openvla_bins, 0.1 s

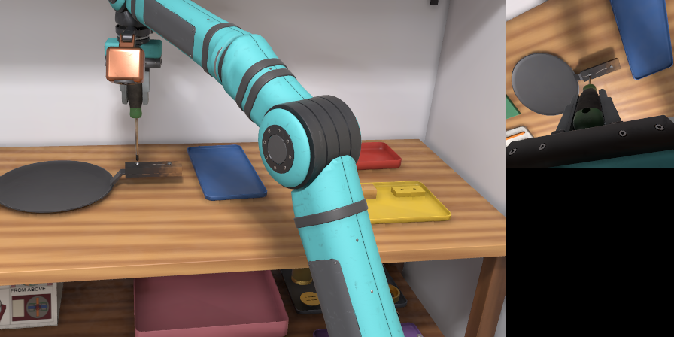R -247 -149 1322, -5 90 44, 100 2 7, 32. Camera 636, 6 -91 -42

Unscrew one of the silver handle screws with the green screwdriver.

128 128 128 126 165 146 51
